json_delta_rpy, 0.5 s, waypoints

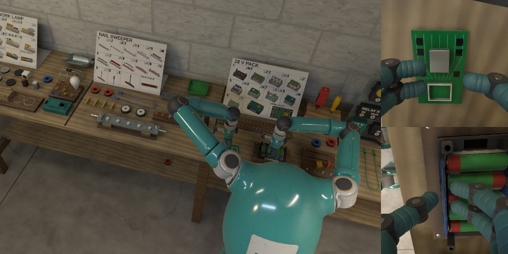R 350 24 69, 0 1 -100, 100 0 0, 12, tips 0 -15 146, 12 14 147, -12 14 146. L 368 257 43, 0 0 -100, 99 12 0, 34, tips 0 26 130, 12 -25 131, -12 -25 131. Base. Camera -785 262 1485, 64 11 -76, 23 -97 6

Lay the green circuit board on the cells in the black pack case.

{"right": {"position": {"x": 3.5, "y": -14.6, "z": 15.0}, "rotation": {"roll": 0.0, "pitch": 0.0, "yaw": -4.8}, "grip": 0.14, "thumb": {"thumb_x": 0.0, "thumb_y": -3.0, "thumb_z": 0.0}, "index": {"index_x": 0.0, "index_y": 3.0, "index_z": 0.0}, "middle": {"middle_x": 0.0, "middle_y": 3.0, "middle_z": 0.0}}, "left": {"position": {"x": 0.2, "y": -0.4, "z": 0.9}, "thumb": {"thumb_x": 0.0, "thumb_y": -0.1, "thumb_z": 0.0}, "index": {"index_x": 0.0, "index_y": 0.3, "index_z": -0.1}, "middle": {"middle_x": 0.0, "middle_y": -0.1, "middle_z": -0.1}}, "base": {"forward": 0.0, "left": 0.1, "turn_left": 0.0}}
